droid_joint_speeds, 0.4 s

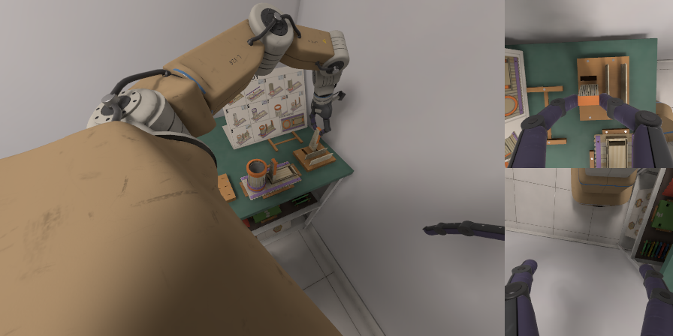R joints 125 3 -111 86 -74 35 82, 399 -93 267, 0 0 -100, 0 100 0, 126, tips 0 -74 146, 0 74 147. L joints 103 30 -128 52 -55 22 -157, 573 396 136, 25 -3 -97, -13 -99 0, 21, tips 0 19 145, 0 -18 146. Torso joints 523. Base. Head 59 52. Camera 61 66 586, 31 53 -79, 86 -51 0

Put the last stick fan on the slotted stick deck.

[0.00, 0.00, -0.01, -0.01, 0.00, 0.00, -0.01, 0.00, 0.000, 0.000, 0.000, 0.000, 0.000, 0.000, 0.26, 0.74, 0.23, 1.49, -0.19, -0.73, 0.48, 0.96, 0.000, 0.000, 0.000, 0.000, 0.000, 0.000, 0.000, 0.000, 0.000, 0.000, 0.00, 0.00]
